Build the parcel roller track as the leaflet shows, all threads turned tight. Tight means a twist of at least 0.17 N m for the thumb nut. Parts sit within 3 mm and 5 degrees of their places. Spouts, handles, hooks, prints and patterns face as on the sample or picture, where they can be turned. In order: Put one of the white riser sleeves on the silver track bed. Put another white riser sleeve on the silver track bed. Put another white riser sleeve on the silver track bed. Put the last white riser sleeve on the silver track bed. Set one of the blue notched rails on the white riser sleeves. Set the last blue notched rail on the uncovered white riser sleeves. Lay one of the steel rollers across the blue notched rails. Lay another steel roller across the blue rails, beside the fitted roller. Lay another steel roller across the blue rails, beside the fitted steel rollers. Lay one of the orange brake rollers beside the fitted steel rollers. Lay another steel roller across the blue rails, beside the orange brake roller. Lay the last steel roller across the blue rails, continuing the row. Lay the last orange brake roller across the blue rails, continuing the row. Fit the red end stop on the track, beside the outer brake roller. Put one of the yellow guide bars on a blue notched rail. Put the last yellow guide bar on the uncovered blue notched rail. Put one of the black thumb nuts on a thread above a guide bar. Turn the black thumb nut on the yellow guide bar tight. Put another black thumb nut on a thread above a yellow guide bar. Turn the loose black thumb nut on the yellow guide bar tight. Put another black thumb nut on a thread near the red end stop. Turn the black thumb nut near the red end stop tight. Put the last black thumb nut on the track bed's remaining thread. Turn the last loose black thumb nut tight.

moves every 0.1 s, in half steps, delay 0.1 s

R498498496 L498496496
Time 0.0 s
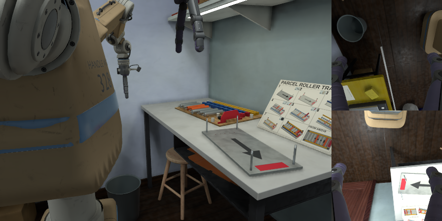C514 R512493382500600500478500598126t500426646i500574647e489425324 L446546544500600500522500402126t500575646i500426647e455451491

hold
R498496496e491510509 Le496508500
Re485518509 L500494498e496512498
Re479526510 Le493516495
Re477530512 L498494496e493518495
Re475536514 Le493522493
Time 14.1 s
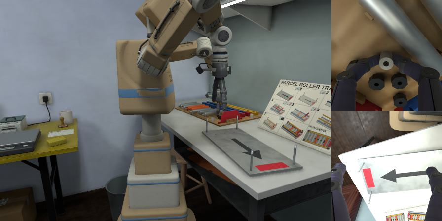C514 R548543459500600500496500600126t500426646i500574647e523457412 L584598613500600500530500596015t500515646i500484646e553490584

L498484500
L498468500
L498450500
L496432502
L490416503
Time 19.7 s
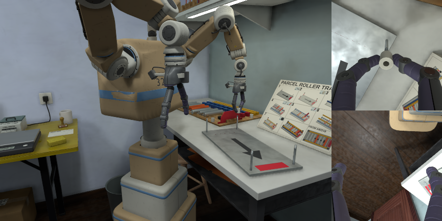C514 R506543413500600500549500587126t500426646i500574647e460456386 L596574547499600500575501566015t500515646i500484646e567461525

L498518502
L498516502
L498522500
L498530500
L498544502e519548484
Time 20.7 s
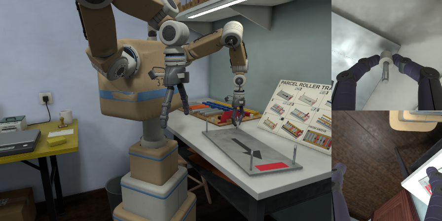C514 R506543413500600500549500587126t500426646i500574647e460457386 L595594547499600500575501566015t500515646i500484646e576479522

L498510502t500498499i500504499
L498506502t500501500i500499500e499514492
Lt500503500i500497500
Lt500505500i500495500
Lt500507500i500494500
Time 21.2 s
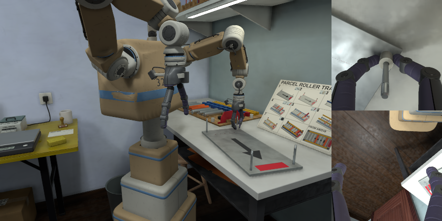C514 R506543413500600500549500587126t500426646i500574647e460457386 L595597547499600500575501566019t500517646i500482646e577483521

Li500496500
Lt500503500
L500496500
L500486500
L498472502
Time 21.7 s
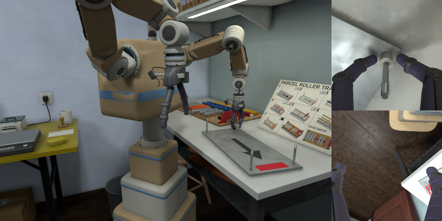C514 R506543413500600500549500587126t500426646i500574647e460457386 L595597547499600500575501566030t500524646i500477647e576483521

L498450502
L498432502
L493418511
L486414521
L477428532
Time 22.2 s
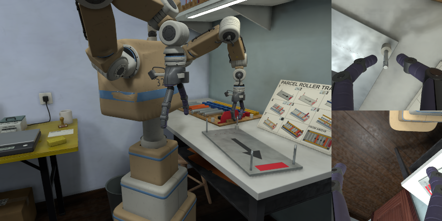C514 R506543413500600500549500587126t500426646i500574647e460457386 L595583548500600500575501566030t500524646i500477647e571471521

L472450541
L475474538500498502500
L481488532
L486496525
L490498523e509494515
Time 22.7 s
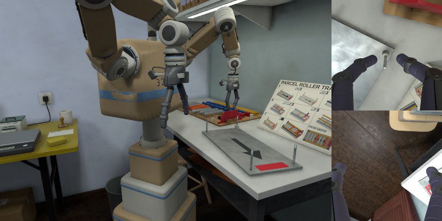C514 R506543413500600500549500587126t500426646i500574647e460457386 L589571556499600499575501566030t500524646i500477647e567462525

L493498535
L500498550
L522498566502498498500
L547498576
L565498576
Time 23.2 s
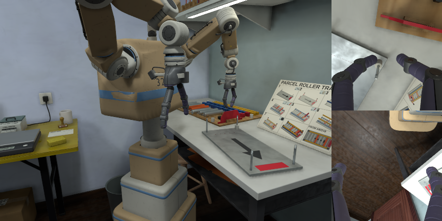C514 R506543413500600500549500587126t500426646i500574647e460457386 L590571567499600500575501567031t500524646i500477647e573461533

L577498571
L582498563e534518569
L586498561500498498500
L588498558500498498500
L588498558
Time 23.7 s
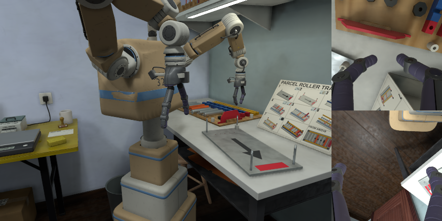C514 R506543413500600500549500587126t500426646i500574647e460457386 L611571586499600500574501567031t500524646i500477647e583466552

L585504555
L579512549
L564526538
L545536528
L521532514
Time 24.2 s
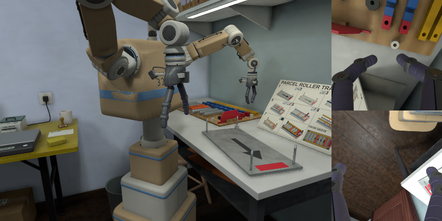C514 R506543413500600500549500587126t500426646i500574647e460457386 L632575600499600500574501568031t500524646i500477647e590478572

L506524501
L500512498
L498504498
hold
hold
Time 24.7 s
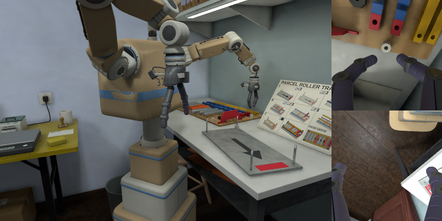C514 R506543413500600500549500587126t500426646i500574647e460457386 L636581602500600500574501567031t500524646i500477647e591484576

hold
hold
L498496498
L498496496
L496494496
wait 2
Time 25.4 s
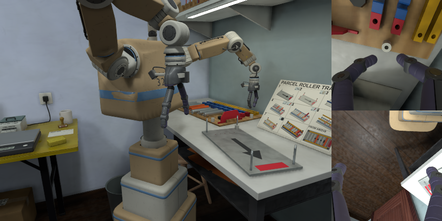C514 R506543413500600500549500587126t500426646i500574647e460457386 L636581601500600500574500568031t500524646i500477647e591484575

hold
L498508498
L496520498
L496534498502498498500
L498544498
L498544498
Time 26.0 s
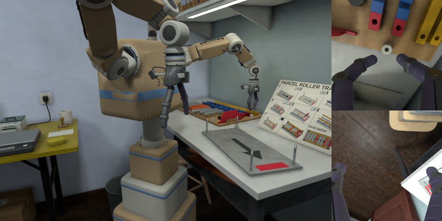C514 R506543413500600500549500587126t500426646i500574647e460457386 L636586601500600500573500568031t500524646i500477647e592487575

L496538500e506546499
L496530500e506540497
L496520498t500495500i500505500e504530498
L498512498e504522500
L498506500t500495500i500505500
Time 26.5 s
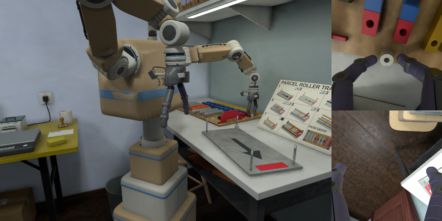C514 R506543413500600500549500587126t500426646i500574647e460456386 L636596601500600501573499568029t500523646i500477647e594496575

L496500500t500495500i500505500
Lt500495500i500505500
Lt500495500i500505500
Lt500498499i500504498
Lt500495497i500509496
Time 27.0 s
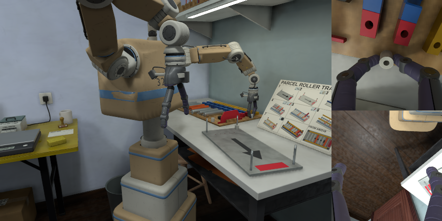C514 R506543413500600500549500587126t500426646i500574647e460456386 L636598601501600500573499568017t500516646i500483647e594498575

Lt500492496i500514494
Li500512495
L496484498i500512496
L496470498
L498452498
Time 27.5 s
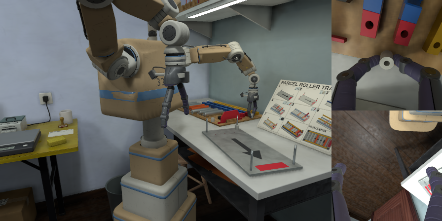C514 R506543413500600500549500587126t500426646i500574647e460457386 L636597601501600500573499568015t500516645i500484646e594497575

L498434498
L497416492
L495408484
L493416466
L491430449
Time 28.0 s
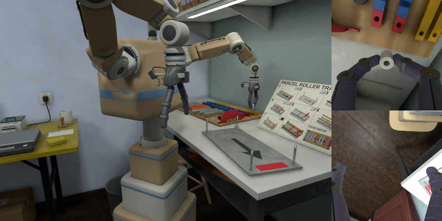C514 R506543413500600500549500587126t500426646i500574647e460456386 L636579600501600500573499568015t500516645i500484646e592484571

L491452426
L490470407
L487486399
L487494399500498502500
L487498397
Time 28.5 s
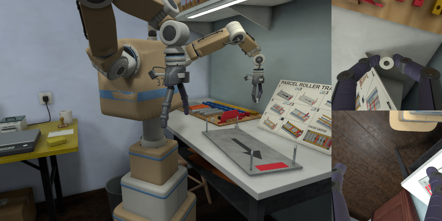C514 R506543413500600500549500587126t500426646i500574647e460456386 L634568579501600501573499568015t500516645i500484646e588474554

L489498395
L489498397
L487498399e479508440
L487496399498498498500e478518438
L489498401e479518446
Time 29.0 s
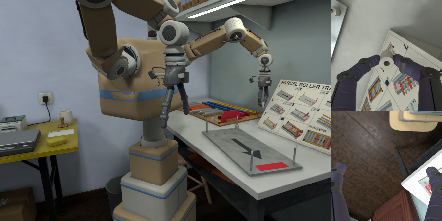C514 R506543413500600500549500587126t500426646i500574647e460456386 L631568551500600501572499569015t500516645i500484646e582473536

L490498413e484514461
L492498430
L492498453
L495498468
L497496486
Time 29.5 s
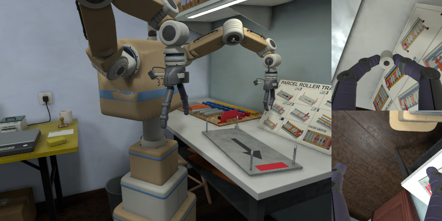C514 R506543413500600500549500587126t500426646i500574647e460456386 L629568530501600501572499570015t500516645i500484646e577475525

L498498496
hold
hold
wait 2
L498498504
L499498506
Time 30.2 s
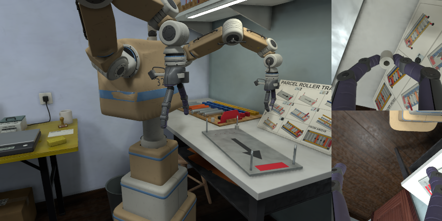C514 R506543413500600500549500587126t500426646i500574647e460456386 L629568528501600500572499569015t500516645i500484646e576475525

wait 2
L498498502
hold
B501498499
B504491497
B508480495
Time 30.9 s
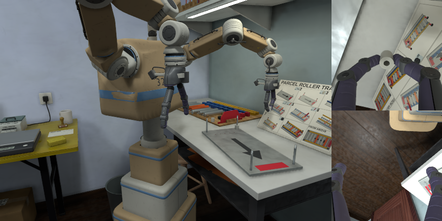C514 R506543413500600500549500587126t500426646i500574647e460456386 L629568528501600500572499569015t500516645i500484646e576475524

B513468493
L495496492502500500500 B517458490
B519451487
B522444486
B523442486
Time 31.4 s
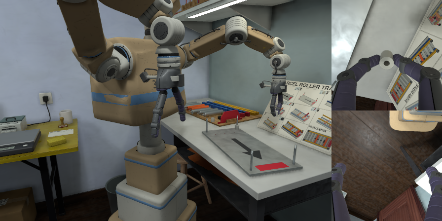C514 R500543392500600500552500585126t500426646i500574647e453457367 L627569503501600501574499567015t500516645i500484646e574475502

B524440485
B524442485
B523444485
B519451487
B516459490
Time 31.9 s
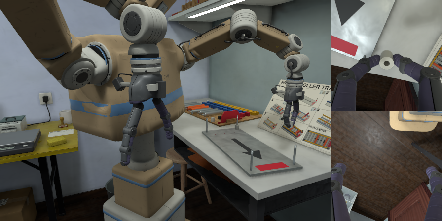C514 R489543357500600500557500582126t500426646i500574647e441456335 L622568461501600501578499563015t500516645i500484646e569475463

B513468492
B509479495
B504489497
hold
hold
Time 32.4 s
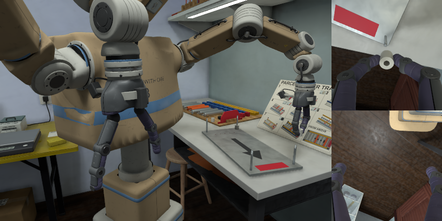C514 R483543341500600500559500581126t500426646i500574647e434456321 L618568442501600501579499561015t500516645i500484646e566475445

hold
hold
L496508500
L494520505
L493530507498500502500
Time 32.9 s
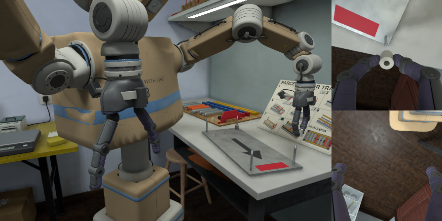C514 R483543342500600500559500581126t500426646i500574647e434457321 L618569442501600501579499561015t500516645i500484646e565476445

L493536507
L496530504
L496520502
L498516502e506524495
L498516502e503524494
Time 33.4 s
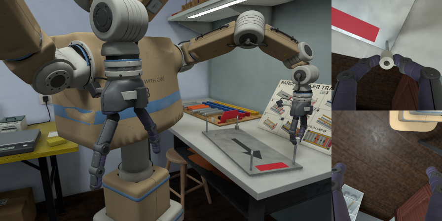C514 R483543342500600500559500581126t500426646i500574647e434456321 L617577443500600500579500561015t500516645i500484646e567481444

L498522502e508528497
L498530502e508526499
L498542502
L498552502
L498552502
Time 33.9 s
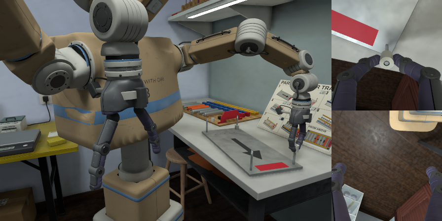C514 R483543342500600500559500581126t500426646i500574647e434457321 L617585443500600500579500561015t500516645i500484646e568487443

L498544502e508544501
L498530502e504538500
L498518500t500494498i500509497
L498508500t500498499i500503499
L498504502t500501500i500499500
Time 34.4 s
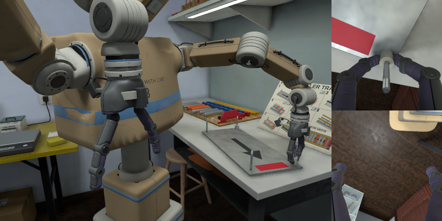C514 R483543342500600500559500581126t500426646i500574647e434457321 L617596443500600500579500561015t500516645i500484646e570497443

L498502502t500503500i500497500
Lt500505500i500495500
Lt500506500i500494500
hold
L498496502
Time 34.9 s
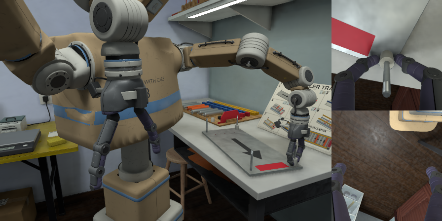C514 R483543342500600500559500581126t500426646i500574647e434457321 L617597443500600500579500561025t500521646i500479646e570497443

L498484502i500499500
L498468502
L496448502
L497428506
L491416517
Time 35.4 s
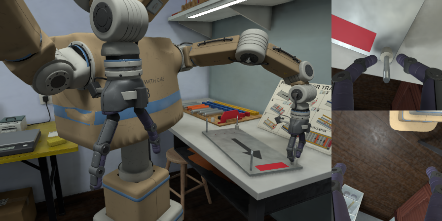C514 R483543342500600500559500581126t500426646i500574647e434457321 L617591443500600500579500561030t500524646i500477646e569493442

L487414533
L479430558
L473452579500502502500
L469474597
L467490603
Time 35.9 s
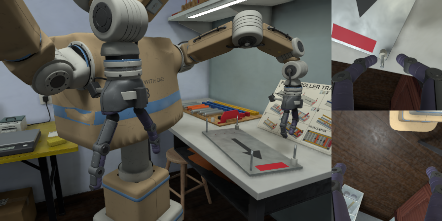C514 R483543342500600500559500581126t500426646i500574647e434457321 L613572454500600500580500560030t500524646i500477646e565480442

L466498610502502500500
L464498610
L463498608
L465498608500502502500
L465498606
